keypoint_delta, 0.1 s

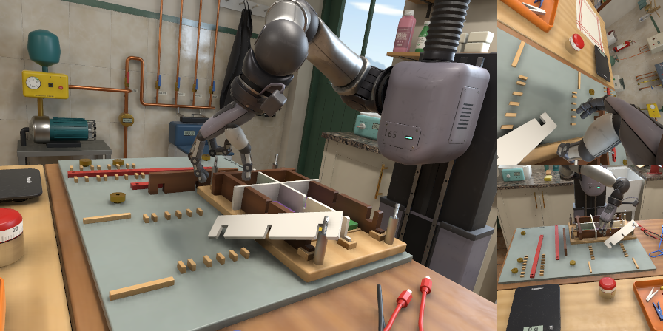R -21 147 497, 21 97 15, -96 18 21, 55, tips 13 6 104, 20 73 105, 5 74 105, -8 33 56. Base. Camera 261, 3 25 97, 99 -12 0

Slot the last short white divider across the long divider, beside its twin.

R503507480523480539519505484t500499500i500500500m500499500r500500500 B500500500
